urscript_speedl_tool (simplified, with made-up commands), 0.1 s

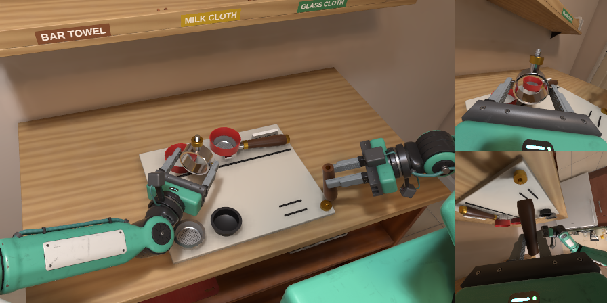R 272 621 522, -87 48 6, -3 6 -100, 25. L -19 639 562, 36 1 93, 93 0 -36, 81. Base. Camera 759, 6 73 68, 100 -8 0

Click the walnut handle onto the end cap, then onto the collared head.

right: speedl(in_tool([0.026, -0.016, -0.038, 0.28, -0.48, 0.17]), a=5)
right: rq_move(255)
left: speedl(in_tool([0.000, 0.000, 0.000, 0.00, 0.00, 0.00]), a=5)
left: rq_move(91)
set_base([0.000, 0.000, 0.00])
